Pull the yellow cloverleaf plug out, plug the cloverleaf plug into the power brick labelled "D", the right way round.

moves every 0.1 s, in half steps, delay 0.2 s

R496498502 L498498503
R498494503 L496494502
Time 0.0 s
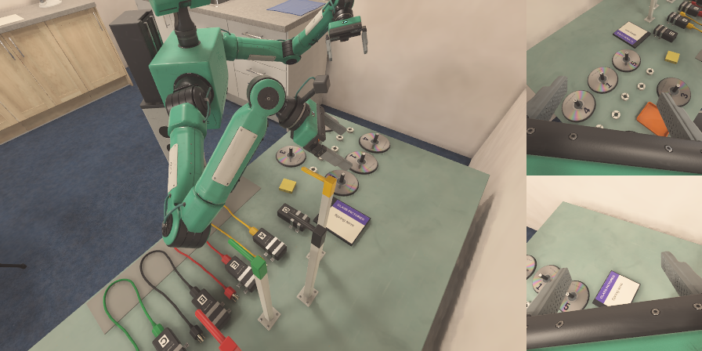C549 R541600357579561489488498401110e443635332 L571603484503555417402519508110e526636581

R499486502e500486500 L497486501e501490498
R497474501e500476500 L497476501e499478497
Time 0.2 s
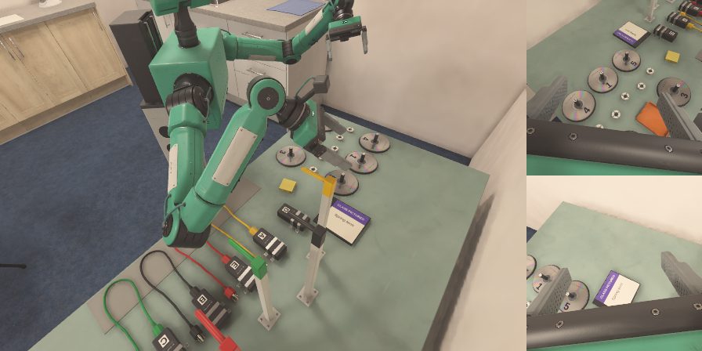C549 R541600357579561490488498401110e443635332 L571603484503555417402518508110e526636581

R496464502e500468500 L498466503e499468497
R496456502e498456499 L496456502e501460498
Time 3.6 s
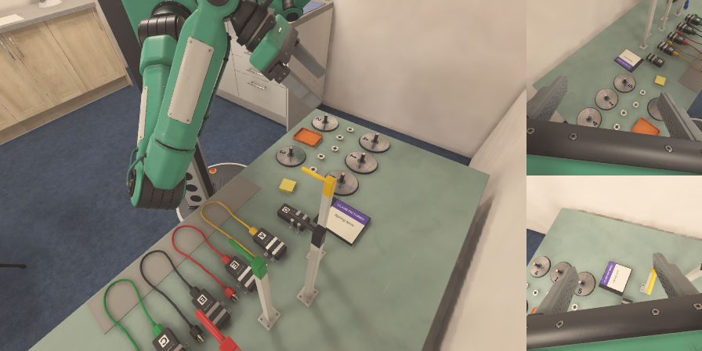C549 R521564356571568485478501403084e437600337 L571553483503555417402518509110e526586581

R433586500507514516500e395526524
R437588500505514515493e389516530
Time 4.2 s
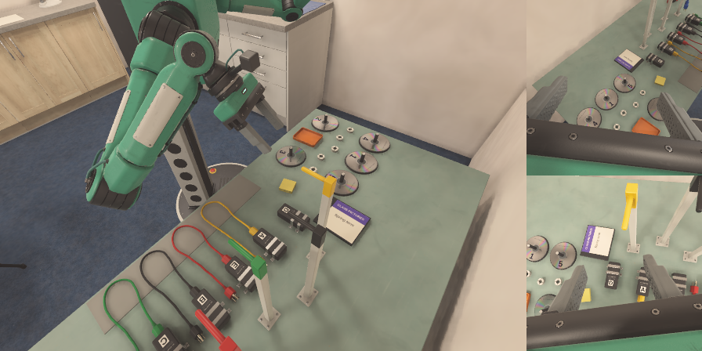C549 R499592355557579480462504407062e404610346 L571553484503555417402518509110e526586581

R455598497505514515500
R458596500506514513493
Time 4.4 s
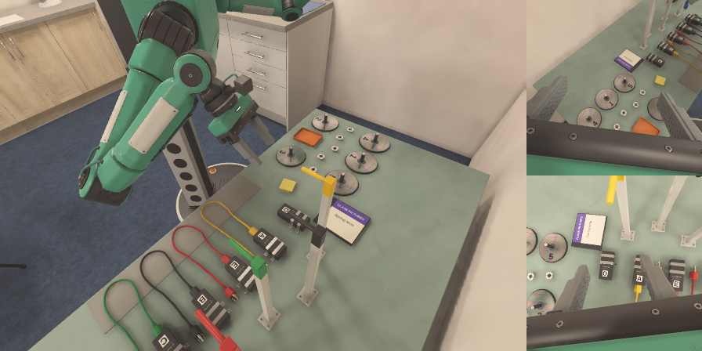C549 R494602355553582479458504409054e396614352 L571553484503555417402518509110e526586581

R459596503506514513500
R461596503506514513497
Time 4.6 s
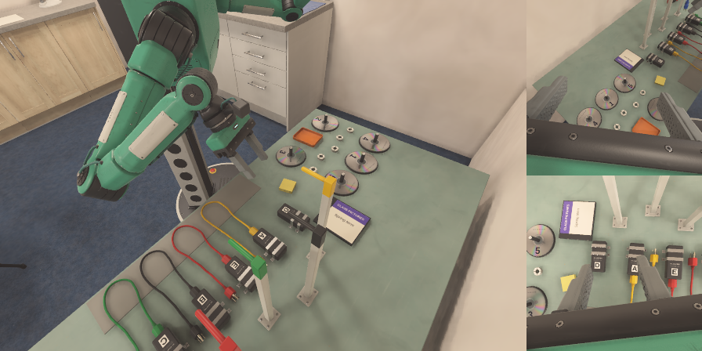C549 R490613354547586478453503412047e389617358 L571553484503555417402518509110e526586581

R467600501506514513500
R469602500506512513500e467508541
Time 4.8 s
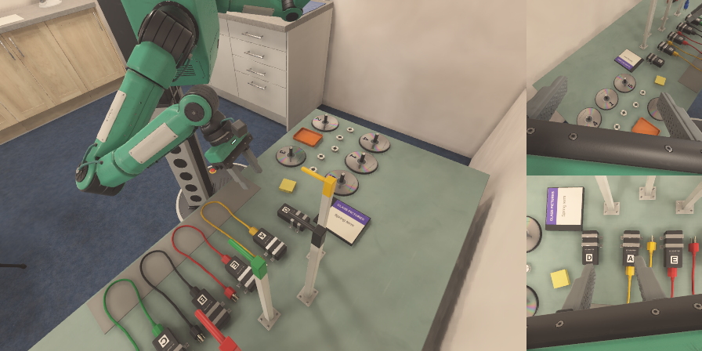C549 R485623355542588478449503414044e383620365 L571553484503555417402518509110e526586581

R473602502506512513500e472506535
R477598503505514512500
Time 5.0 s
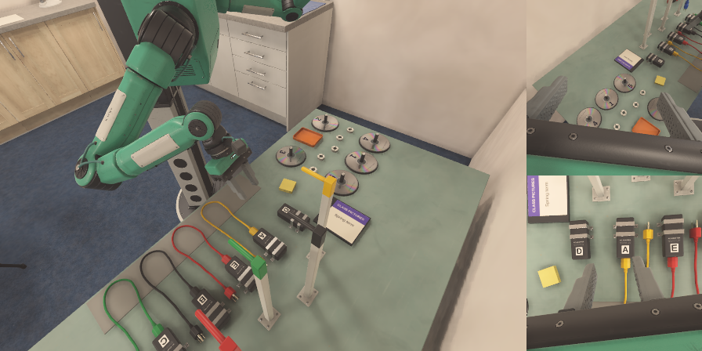C549 R482635354536591478444502417044e378622371 L571553484503555417402518509110e526586581

R482590503504512512500
R487576502504510509500
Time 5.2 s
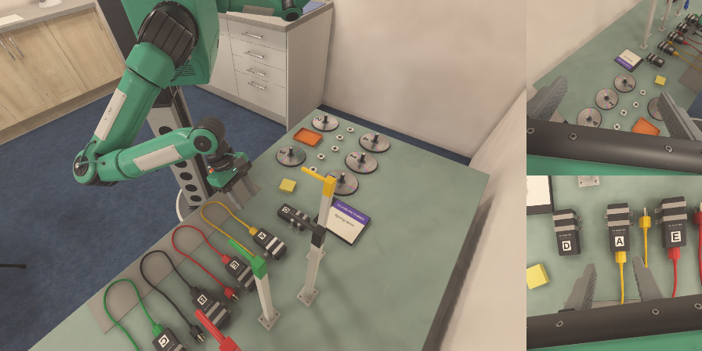C549 R480646355531593479441501420044e375623375 L571553484503555417402518509110e526586581

R493560500504506505500
R496542502
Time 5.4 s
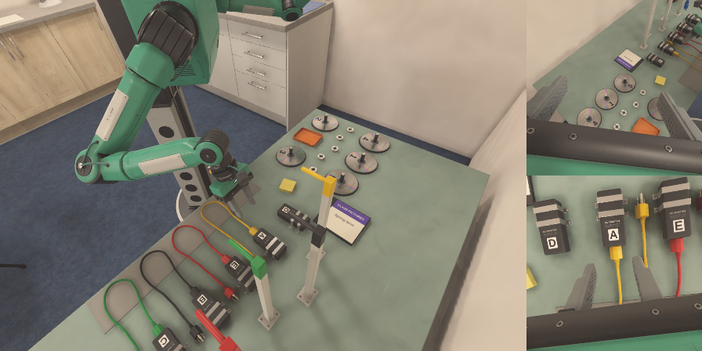C549 R478656355526594479437500422044e374624378 L571553484503555417402518509110e526586581

R496520502
R498506503
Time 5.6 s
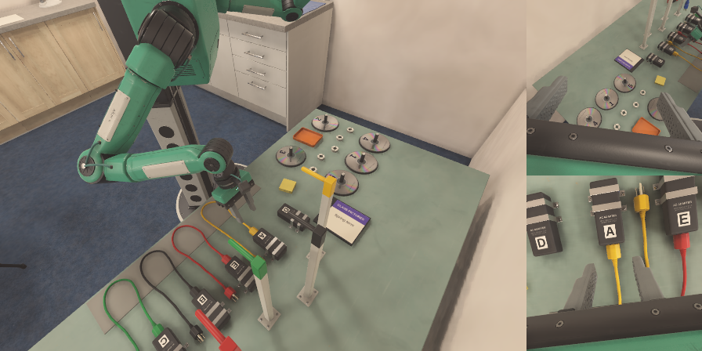C549 R477662354524595480436500424044e374626380 L571553484503555417402518509110e526586581

hold
hold
